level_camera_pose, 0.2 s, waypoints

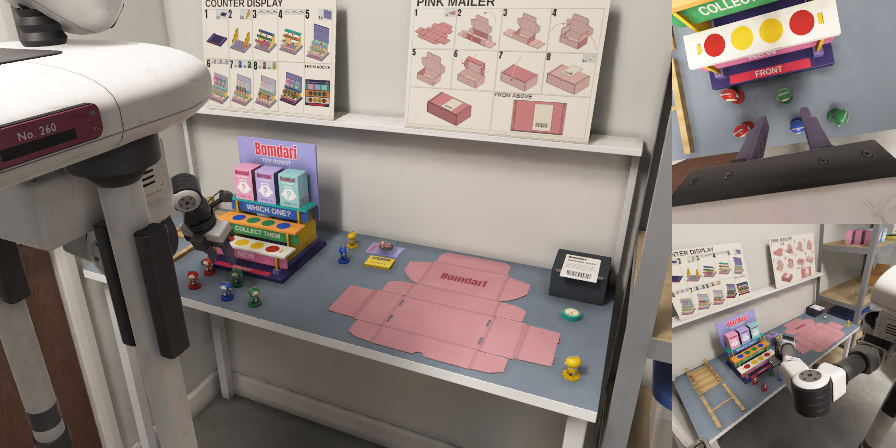R -298 636 1227, 18 91 39, 90 1 -43, 45. Base. Camera 737, -2 41 91, 100 4 0
R426659557518591539590501457045 B500500500

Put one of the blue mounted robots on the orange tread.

R426664549519591538589500455045
